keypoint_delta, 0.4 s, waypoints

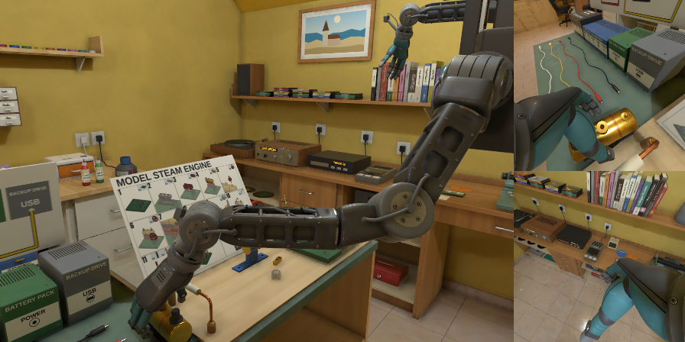R 535 -57 1550, -49 87 -2, 59 34 73, 96, tips 15 -12 123, 21 106 124, 4 106 125, -13 107 122. L -187 444 636, -1 90 44, 77 -28 58, 69, tips 15 -5 124, 21 -89 125, 4 -89 125, -12 -90 122. Base. Camera 503, 0 24 97, 100 -1 0

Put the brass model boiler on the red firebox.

R500500500 L500518504496502498503499503t500500500i500500500m500500500r500500500 B500500500
